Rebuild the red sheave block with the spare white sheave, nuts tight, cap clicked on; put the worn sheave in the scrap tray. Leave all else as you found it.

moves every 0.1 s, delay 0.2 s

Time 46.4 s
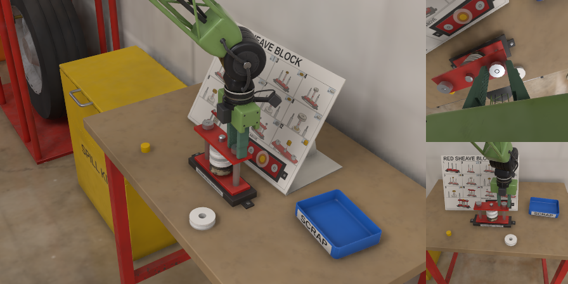C535 R517688507500600500521500402035e431549489

R500500500500540500500
R500500500500540500500
R500500500500541500500
R500500500500541500500
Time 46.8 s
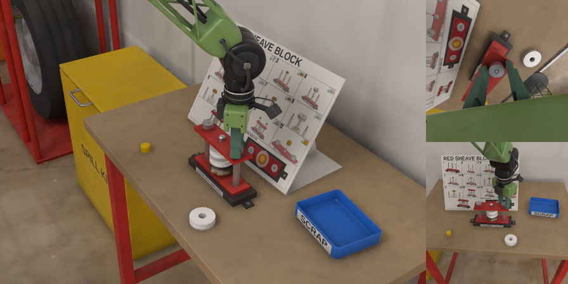C535 R517688507500600500468500405035e431549489

R500500500500541500500
R500500500500541500500
R500500500500541500500
R500500500500540500500
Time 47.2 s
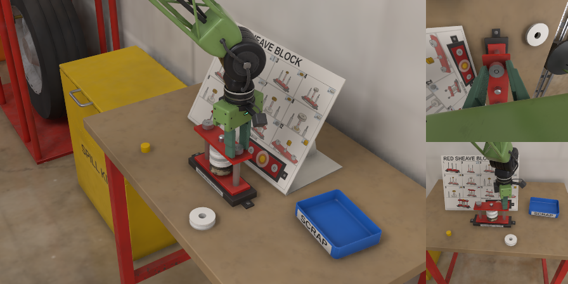C535 R517688507500600500415500447035e431549489

R500500500501540500500
R500500500501541500500
R500500500500541500500
R500500500500541500500
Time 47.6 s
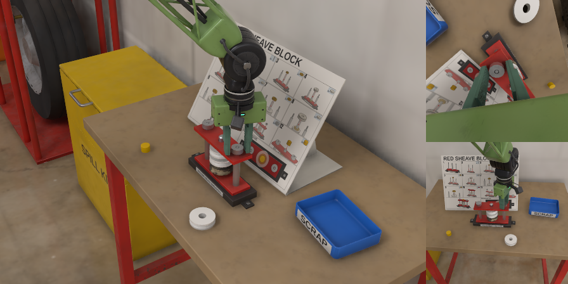C535 R517688507500600500400500505035e431549489

R500500500500535500465
R500500499500517500500
R500500500500496500500
R500500500500476500500
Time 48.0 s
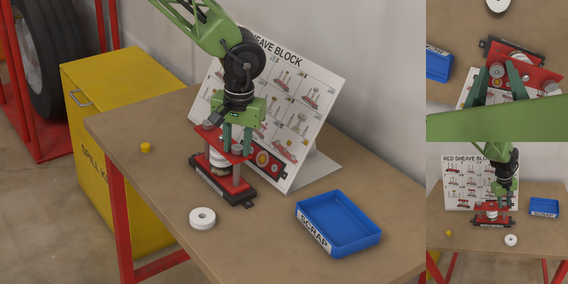C535 R517688507500600500409500540028e431549489

R500500500500463500500
R500500500500458500500
R500500500500458500500
R499500500500458500500
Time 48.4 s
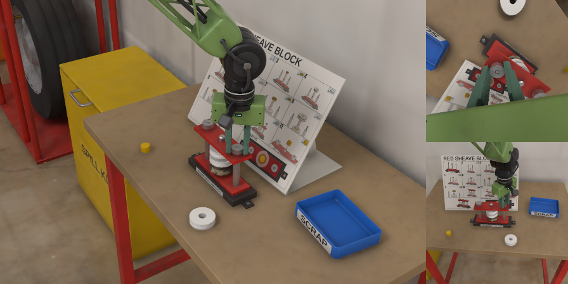C535 R517688507500600500400500496027e431549489

R499500500500458500500
R499500500500458500500
R499500500500458500500
R499500500500458500500
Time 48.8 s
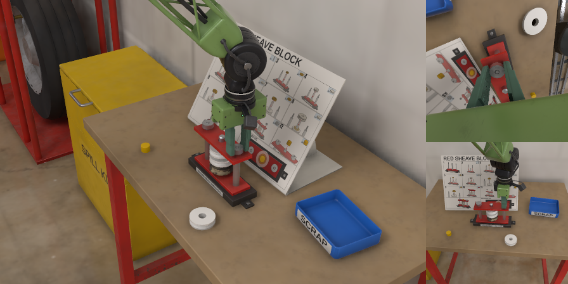C535 R517688507500600500426500433027e431550489

R499500500500458500500
R499500500500458500500
R498500500500458500500
R498500500500458500500
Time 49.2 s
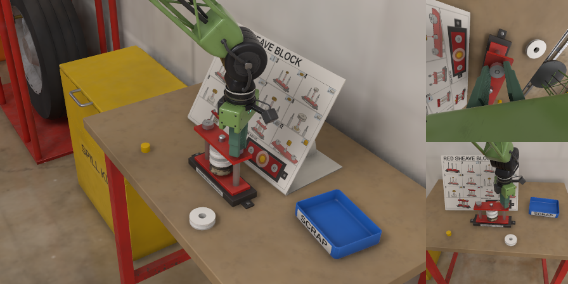C535 R517688507500600500472500404027e431550489

R498500500500458500500
R498500499500458500500
R498500499500458500500
R498500499500458500500
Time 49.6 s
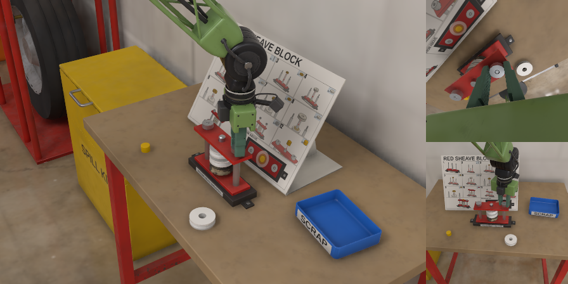C535 R517688507500600500533500406027e431550489

R498500499500458500500
R498500499500458500500
R499500499500458500500
R499500499499458500500
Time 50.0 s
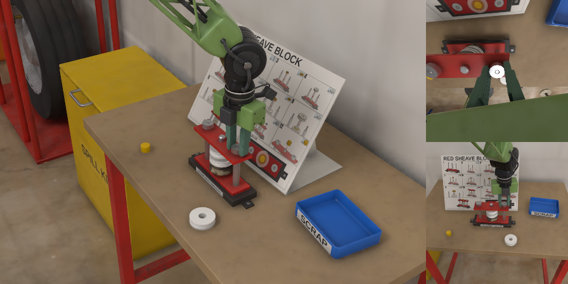C535 R517688508500600501586500450027e431549489

R499500499499458500500
R499500499500458500500
R499500498500458500500
R499500498500458500500
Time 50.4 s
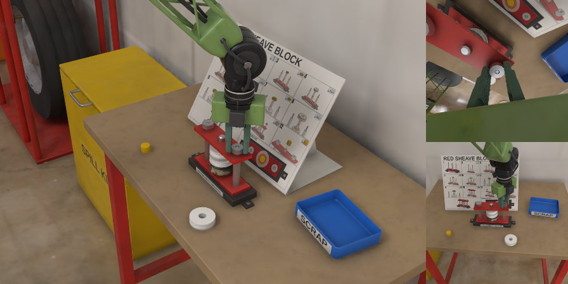C535 R517688508500600501600500502027e431550489

R500500499500458500500
R500500499500458500500
R500500499500458499500
R500500499500458499500
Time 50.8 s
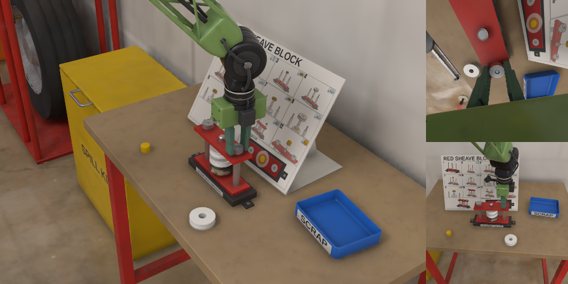C535 R517688508500600500575500566027e431550489

R500500499500458500500
R500500499500458500500
R500500499500459499500
R500500499500471500500
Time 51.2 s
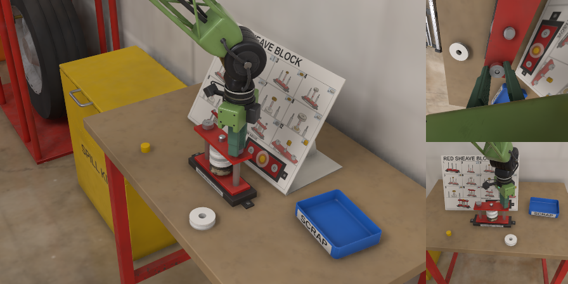C535 R517688507500600500522500597027e431549489

R500500499500487500500
hold
hold
R500500499500517500510
